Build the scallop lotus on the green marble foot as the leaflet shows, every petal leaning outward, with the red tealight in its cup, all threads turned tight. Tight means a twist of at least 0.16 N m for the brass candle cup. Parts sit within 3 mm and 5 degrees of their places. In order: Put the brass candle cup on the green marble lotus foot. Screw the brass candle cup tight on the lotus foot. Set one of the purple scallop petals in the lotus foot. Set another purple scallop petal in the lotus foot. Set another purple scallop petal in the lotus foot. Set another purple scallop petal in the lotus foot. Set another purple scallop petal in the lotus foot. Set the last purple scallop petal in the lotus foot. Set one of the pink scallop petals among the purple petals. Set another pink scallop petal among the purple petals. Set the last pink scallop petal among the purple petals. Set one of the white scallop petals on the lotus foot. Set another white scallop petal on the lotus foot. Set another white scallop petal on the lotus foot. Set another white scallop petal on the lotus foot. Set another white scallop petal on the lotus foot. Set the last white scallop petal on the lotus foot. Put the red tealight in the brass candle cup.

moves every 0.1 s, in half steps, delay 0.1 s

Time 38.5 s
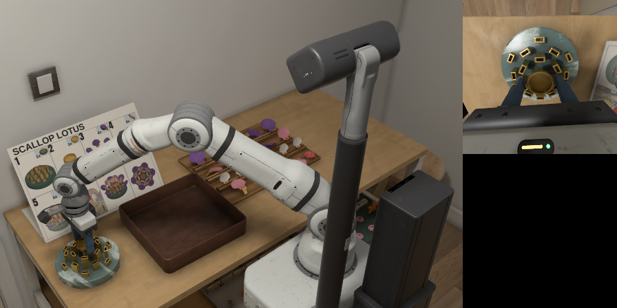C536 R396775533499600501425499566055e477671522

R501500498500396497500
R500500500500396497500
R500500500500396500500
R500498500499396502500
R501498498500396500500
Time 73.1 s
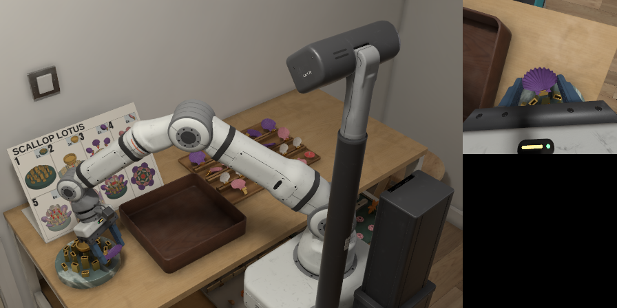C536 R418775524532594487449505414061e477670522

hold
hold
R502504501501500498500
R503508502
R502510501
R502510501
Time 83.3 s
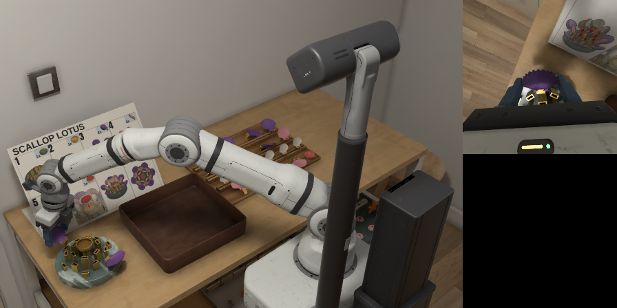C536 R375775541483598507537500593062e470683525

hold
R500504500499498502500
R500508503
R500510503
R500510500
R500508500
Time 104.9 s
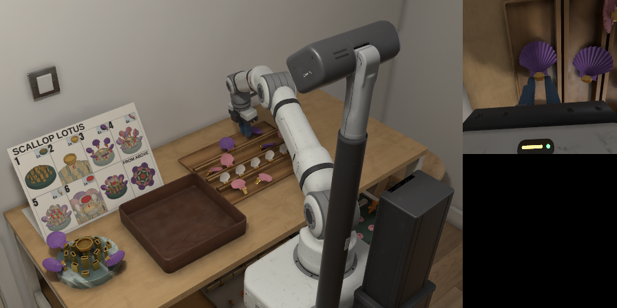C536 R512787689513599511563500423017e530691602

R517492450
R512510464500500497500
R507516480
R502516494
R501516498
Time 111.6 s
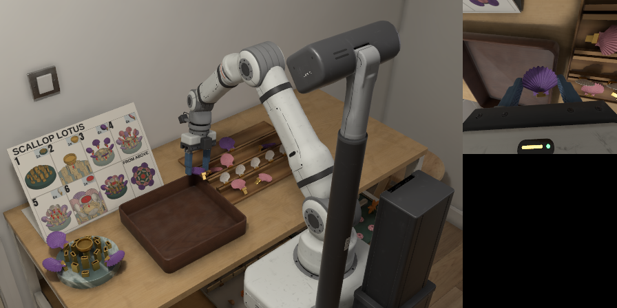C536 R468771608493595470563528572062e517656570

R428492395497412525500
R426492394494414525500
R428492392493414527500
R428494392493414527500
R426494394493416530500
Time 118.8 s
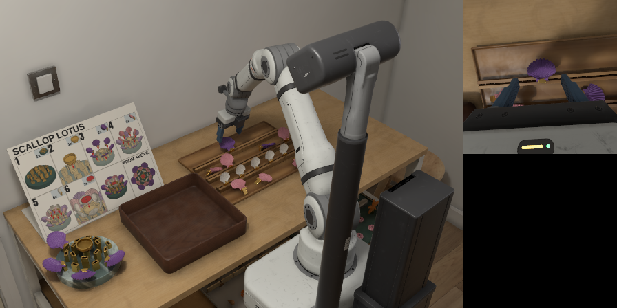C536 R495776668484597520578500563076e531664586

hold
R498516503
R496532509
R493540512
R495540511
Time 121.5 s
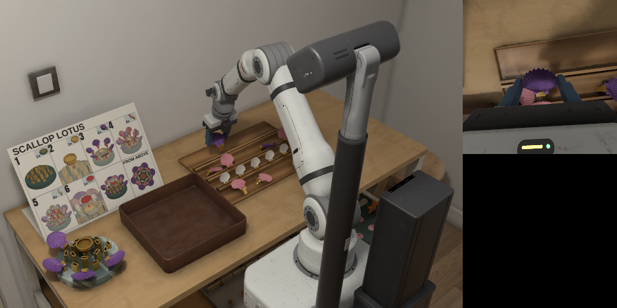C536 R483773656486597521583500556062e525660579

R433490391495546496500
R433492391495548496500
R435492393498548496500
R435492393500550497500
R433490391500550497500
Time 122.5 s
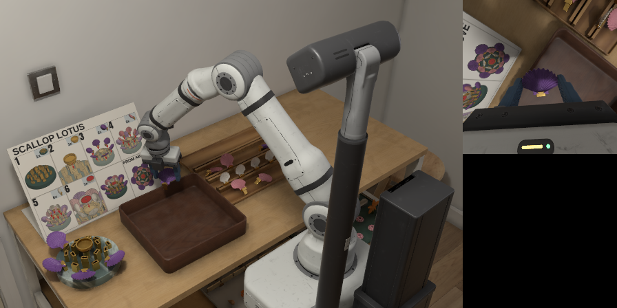C536 R446769598510597522596496472062e501653548

R433490391507548498500
R432494393508548499500
R432494393510546497500
R434500394508538499500
R436508398507528500500
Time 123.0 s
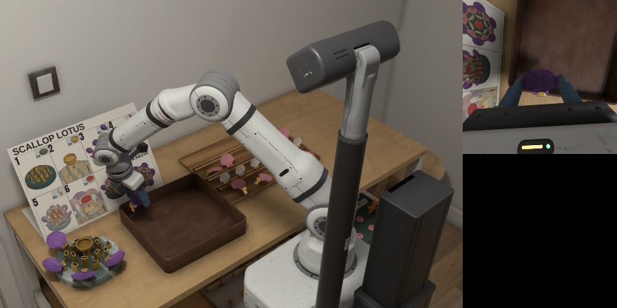C536 R428767569522595522575498434062e488659533

R446520411506518499500
R456530431
R474536461500502500500
R491532486
R500518497
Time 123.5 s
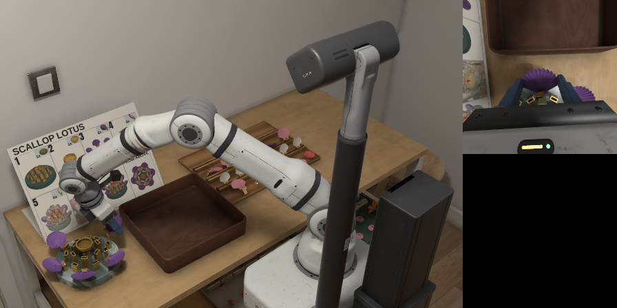C536 R415773548527594523564500423062e477670523

hold
hold
hold
hold
R502502501
R502504504
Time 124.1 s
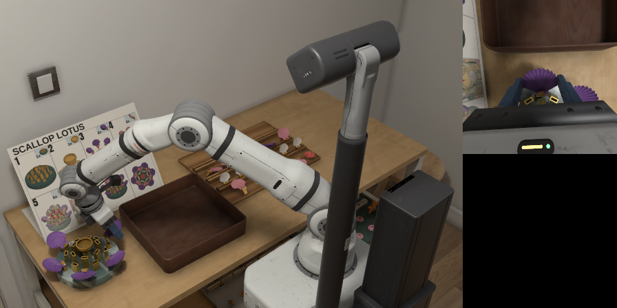C536 R414775548526594523564500423062e477671523

R502506504
R503508502499500502500
R502508501
R500508500
R500510500
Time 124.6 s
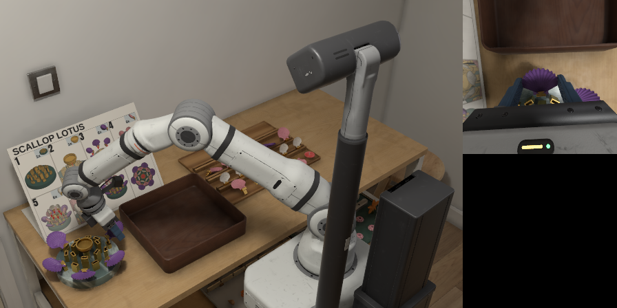C536 R415777548526594522564501423062e477671524

R501510498
R503510500
R502510501
R502510501
R502510501
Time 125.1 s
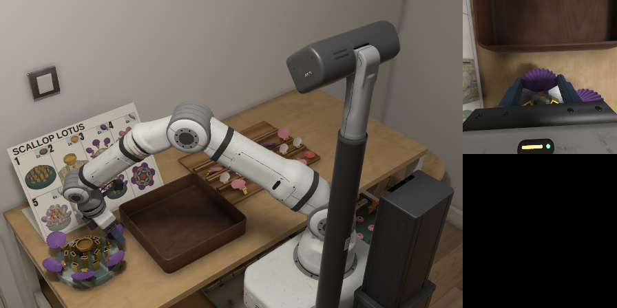C536 R415780548525594522564500423062e476672524

hold
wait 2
R502500501501500498510
R502500501501500498508
hold
R500500500
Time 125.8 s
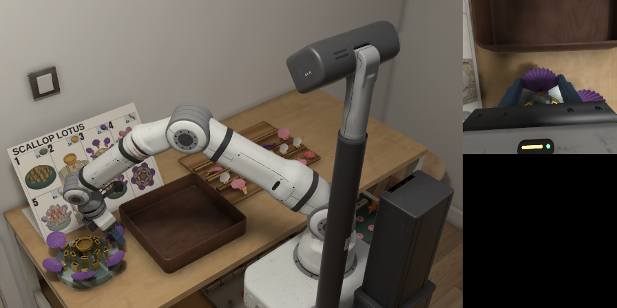C536 R415781548526594522564500423067e475673524

R498492499
R500476500
R511458515
R530448540
R551452565497502500473
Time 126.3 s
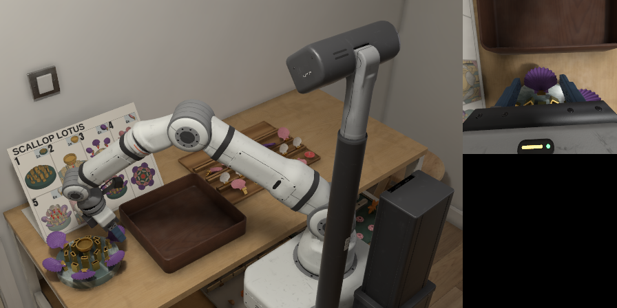C536 R416776549526594522564501423070e477670524

R567466584494502501500
R576482596493504502500
R578492597492506504500
R578498597490506503500
R576500596488506503500
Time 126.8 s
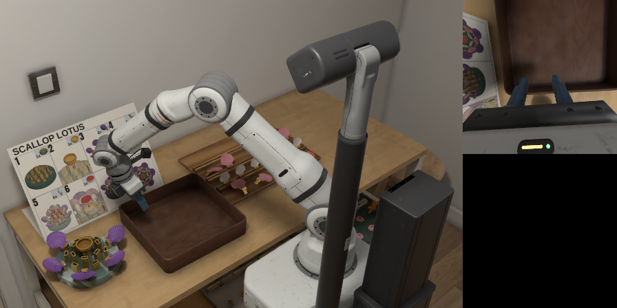C536 R434769572524596517562498421043e490658537

R576502596488508503500
R578504597488508503500
R578504597488508503500
R576502596488508503500
R576502596488508503500
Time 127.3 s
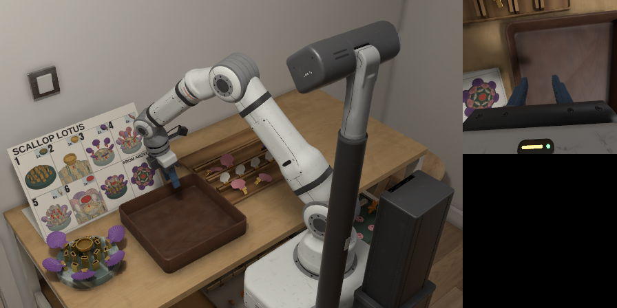C536 R455770598522598504557491418043e501655553

R576502596488508503500
R578504597488508503500
R578504597488508503500
R577502594488508503500
R577502594489506502500
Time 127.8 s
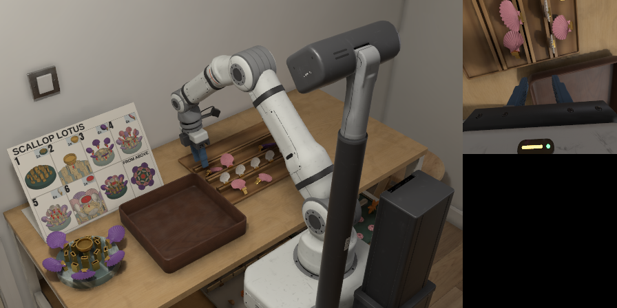C536 R476770624518598490551483416043e512659571

R578504597489506502500
R578504597486508502500
R578504597486508502500
R576504596489508502500
R576506596490506500500
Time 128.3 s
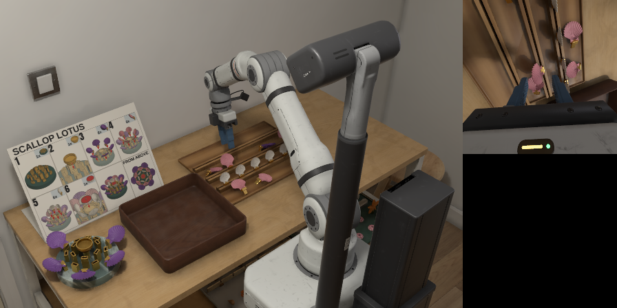C536 R497771650514596477546473415043e523671589

R577512594493504500500
R573520583494504501500
R563528566
R547532544
R527532520
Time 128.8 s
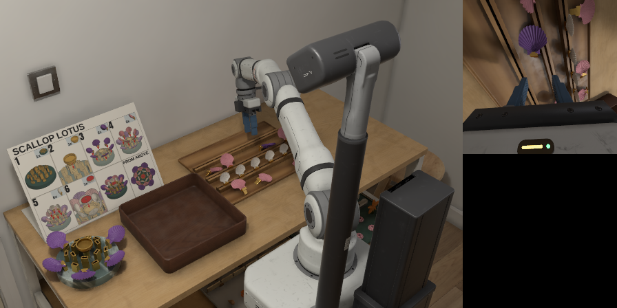C536 R517775672512595470542468415043e534694604

R512522504
R503510500
hold
hold
hold
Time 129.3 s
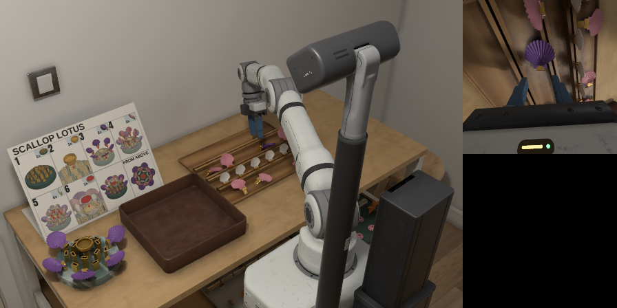C536 R521780675512595470542468415043e535699606

R502512491499500502485
R503528485500500503500
R505538484
R503536485500500503500
R504530488
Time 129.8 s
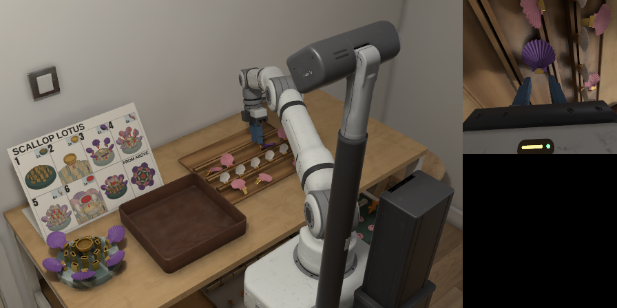C536 R521786672511595470543468415028e536697606

R503522492
R501512496
R501506498
hold
hold
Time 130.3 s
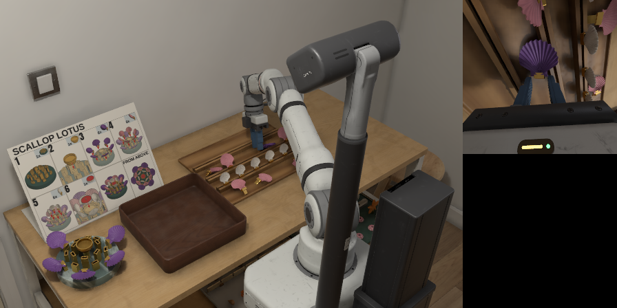C536 R522791671510595470543469415028e536698606

R500498500500500500480
hold
hold
hold
hold
hold
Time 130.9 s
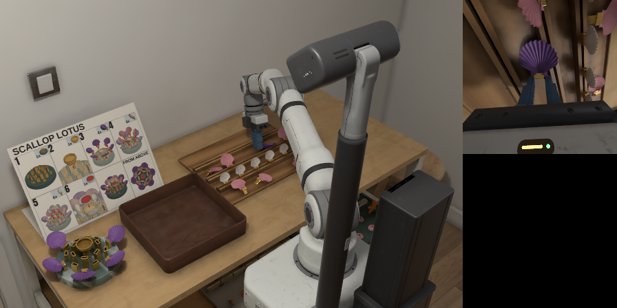C536 R522790671510595470543469415018e536698606

R498484499
R494466501503500502500
R482460507516494519500
R468468514530486537500
R460480518540482547500
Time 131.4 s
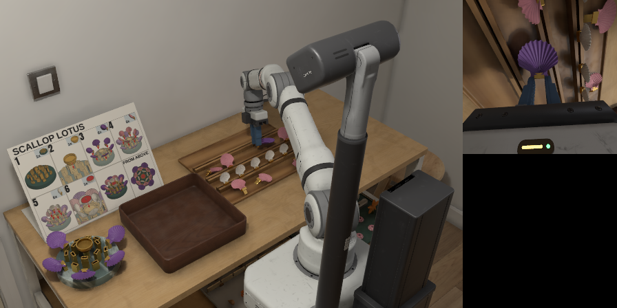C536 R520785672505597475546475415017e537691604

R460492518541482545500
R469504515534488532500
R481512509521492518500
R490518503510496510500
R496518502
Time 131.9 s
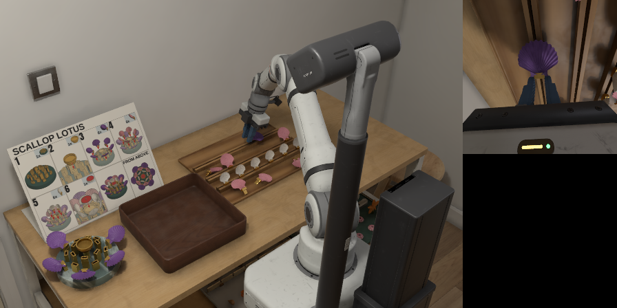C536 R511784675475597504559518421017e541676598

R500512500
hold
hold
R500502500500500500510
R500502500500500500507
hold
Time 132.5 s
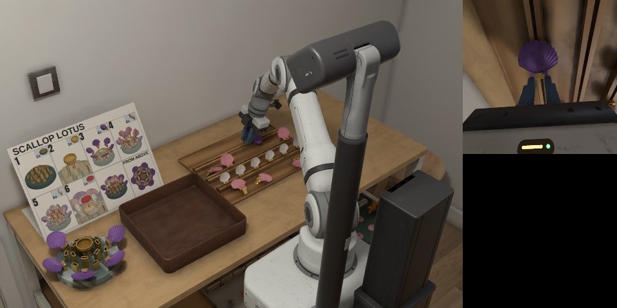C536 R511786676473596506559521422017e541677598

hold
hold
R501498498
R500490500
R500476500
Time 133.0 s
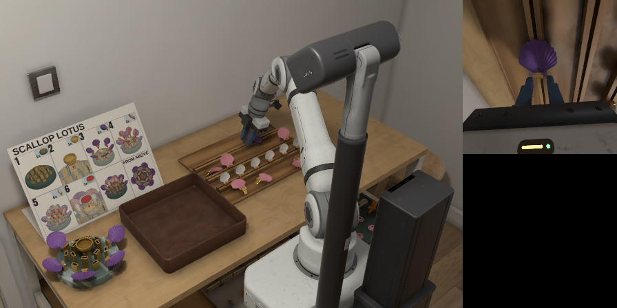C536 R511787676473596505559521422024e541677598

R510460507495498496500
R526452519487498491500
R535458530481496486540
R538474530479496485540
R529492524485496487540
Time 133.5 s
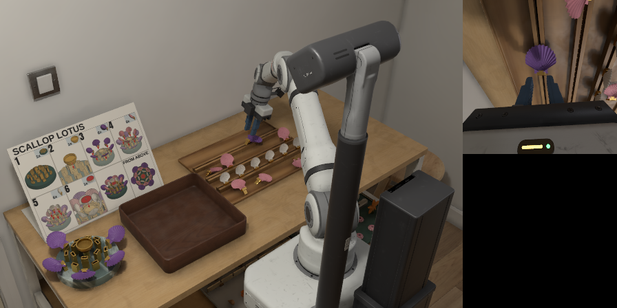C536 R515777679479598497561511421024e543679599

R519508514492498491540
R510512507495500496540
hold
R502502501
hold
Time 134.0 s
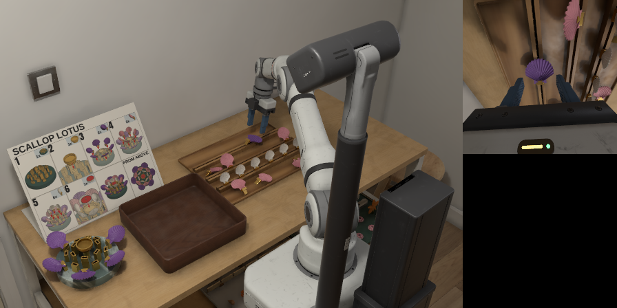C536 R520777683486598488562500422062e543688604

hold
R498516499498502503500
R495530496495504506500
R495540496495504506500
R494538495496502505500
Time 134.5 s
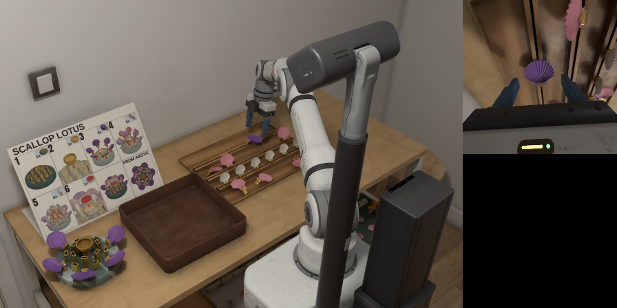C536 R520781683483598487561500421075e543690605

R494532495
R494522498
R497512498
hold
R500500500
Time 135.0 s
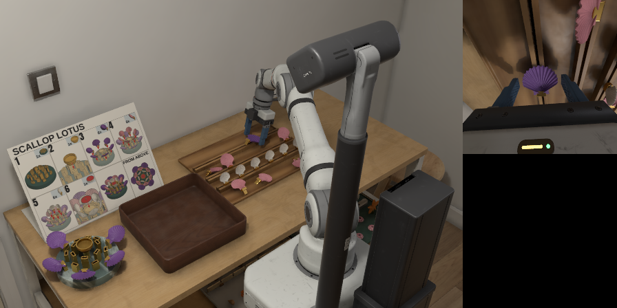C536 R518788682481597485561500421075e543695606

R500500500500500500476
hold
hold
hold
hold
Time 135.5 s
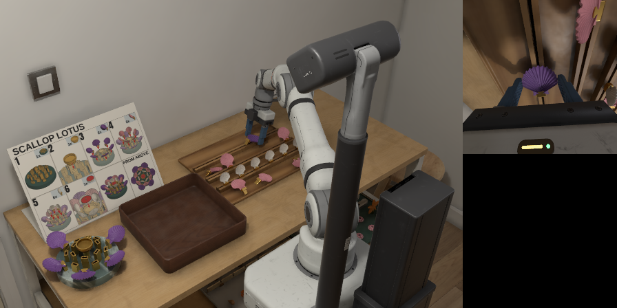C536 R518788682481597485561500421063e543695607

hold
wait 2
R500484500
R496466495
R477450473502500501500
R452444450502498501500
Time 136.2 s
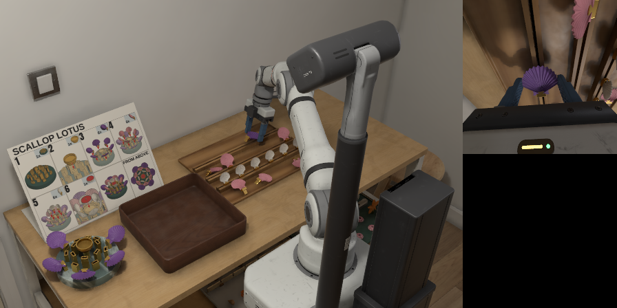C536 R517784681481597486561500420062e543692606

R432450430504494501500
R422466418507490500500
R416478411511486498500
R415484410516482499500
R413488412517478500500
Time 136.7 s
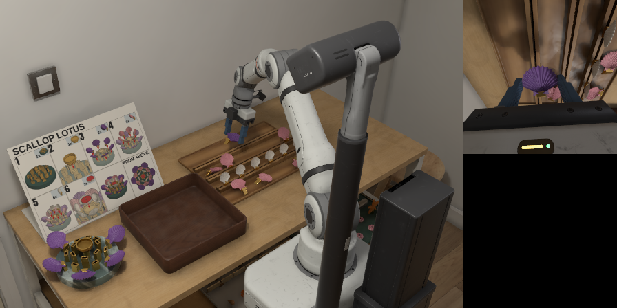C536 R497774661482598492567506426062e534671592

R415490413518476499500
R413492412520474497500
R413492412520474497500
R415492413521474495500
R414492414521476495500
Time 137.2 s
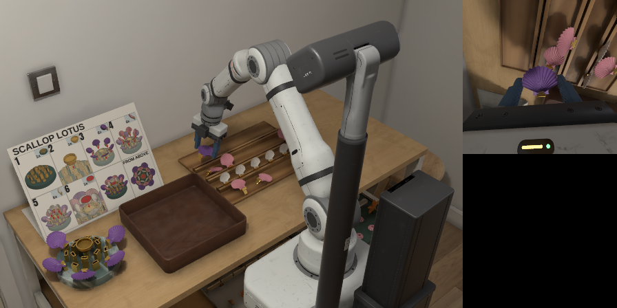C536 R474772637485599506582516446062e522657575

R412492413521476495500
R413492412519474494500
R413490412519474494500
R415492413519476491500
R415492413519476491500
